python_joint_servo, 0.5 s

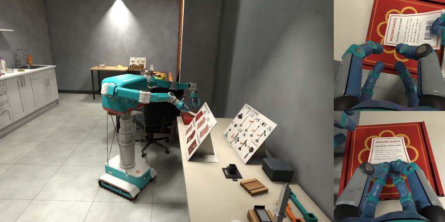R joints 90 6 -82 68 -145 53 31, 586 167 100, 72 39 -57, -4 -80 -59, 0, tips 0 -5 122, 6 0 122, 0 6 123, -6 0 122. L joints 59 58 -41 83 -91 63 -65, 617 268 120, 42 -48 -77, -18 -87 45, 30, tips 0 22 123, 22 0 123, 0 -22 123, -21 0 123. Torso joints 389. Base. Camera 1246 -1497 700, -44 84 -32, 88 48 3
right.servo_j([1.579, 0.100, -1.425, 1.180, -2.534, 0.926, 0.534])
right.gripper.move(0.000)
right.move_thumb(0.000, -0.005, 0.122)
right.move_index(0.006, 0.000, 0.122)
right.move_middle(0.000, 0.006, 0.123)
right.move_ring(-0.006, 0.000, 0.122)
left.servo_j([1.024, 1.011, -0.716, 1.446, -1.589, 1.106, -1.138])
left.gripper.move(0.030)
left.move_thumb(0.000, 0.022, 0.123)
left.move_index(0.022, 0.000, 0.123)
left.move_middle(0.000, -0.022, 0.123)
left.move_ring(-0.021, 0.000, 0.123)
torso.move(0.389)
base.move(0.000, 0.000, 0.000)

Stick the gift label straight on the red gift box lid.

right.servo_j([1.540, 0.081, -1.446, 1.154, -2.580, 0.901, 0.554])
right.move_thumb(0.000, 0.013, 0.109)
right.move_index(-0.018, 0.000, 0.103)
right.move_middle(0.003, -0.016, 0.108)
right.move_ring(0.014, -0.004, 0.109)
left.servo_j([1.031, 0.981, -0.731, 1.427, -1.609, 1.092, -1.132])
